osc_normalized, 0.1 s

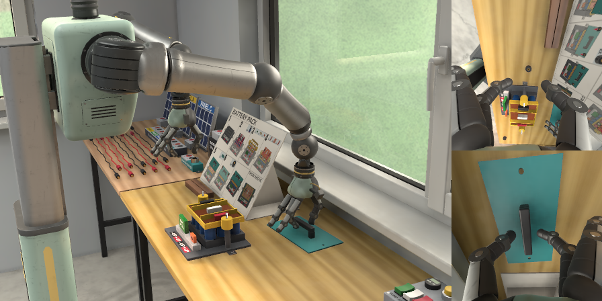R 613 -74 40, -1 1 -100, -100 -8 1, 36, tips 0 -28 145, 23 100 132, 0 25 146, -23 100 132. L 373 287 202, 0 -1 -100, 100 -1 0, 49, tips 0 34 145, 23 -100 131, 0 -32 147, -23 -102 129. Base. Camera -179 -1441 754, 36 89 -29, 92 -39 -4

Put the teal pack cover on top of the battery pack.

[0.000, 0.000, 0.000, 0.000, 0.000, 0.000, 0.54, 0.000, 0.009, 0.001, 0.000, 0.000, 0.000, 0.000, -0.008, 0.004, 0.000, 0.000, 0.000, 0.000, 0.000, 0.000, 0.000, 0.000, 0.000, 0.22, 0.000, 0.000, 0.000, 0.000, 0.000, 0.000, 0.000, 0.000, 0.000, 0.000, 0.000, 0.000, 0.000, 0.000, 0.000]
